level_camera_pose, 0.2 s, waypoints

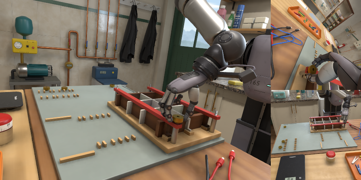R 121 160 407, 0 100 1, -99 0 -16, 29, tips 13 19 104, 20 60 106, 6 60 105, -8 33 55. Base. Camera 261, 3 25 97, 99 -12 0
R530540352500600501401500484029t500500500i500500500m500500500r500500500 B500500500

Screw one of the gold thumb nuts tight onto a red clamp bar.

R530540352500600501452501412029m500499500
